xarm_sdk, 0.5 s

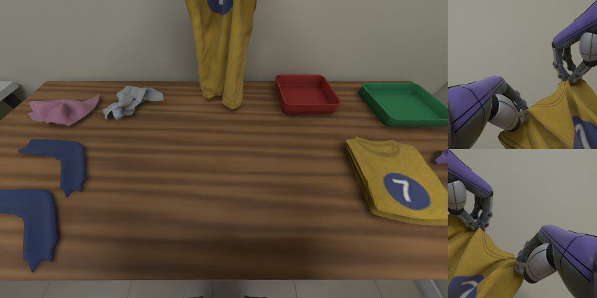R 735 -56 460, 58 19 -79, 75 24 62, 0, tips 19 44 122, 22 58 127, 9 55 126, -13 48 122. L 734 78 460, 59 -18 -79, -75 24 -61, 0, tips 19 -50 120, 23 -62 127, 5 -55 126, -13 -49 122. Base. Head 0 52. Camera 185 0 436, 62 0 -78, 0 -100 0
right.set_servo_cartesian([734.6, -55.9, 459.7, 142.0, -0.2, 108.1])
right.set_gripper_position(0)
right.move_thumb(19.2, 43.8, 122.0)
right.move_index(22.2, 58.2, 126.8)
right.move_middle(8.8, 54.6, 126.1)
right.move_ring(-13.0, 47.9, 122.1)
left.set_servo_cartesian([733.8, 77.5, 460.3, -142.1, 0.0, -107.4])
left.set_gripper_position(0)
left.move_thumb(18.8, -50.2, 120.1)
left.move_index(23.3, -62.0, 127.3)
left.move_middle(5.4, -54.6, 125.8)
left.move_ring(-12.7, -49.2, 122.1)
base.move(0.0, 0.0, 0.0)
head.move(0.0, 51.7)

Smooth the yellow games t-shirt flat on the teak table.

right.set_servo_cartesian([677.1, -56.4, 388.6, 150.0, 0.0, 109.5])
right.move_thumb(21.8, 78.7, 99.5)
right.move_index(18.9, 27.7, 111.5)
right.move_middle(5.4, 40.0, 118.1)
right.move_ring(-13.0, 47.8, 122.1)
left.set_servo_cartesian([675.9, 76.8, 389.9, -149.9, 0.2, -108.7])
left.move_thumb(21.0, -79.9, 100.0)
left.move_index(19.2, -29.5, 111.7)
left.move_middle(5.0, -40.6, 118.4)
left.move_ring(-12.7, -49.6, 122.1)
head.move(-0.1, 51.7)
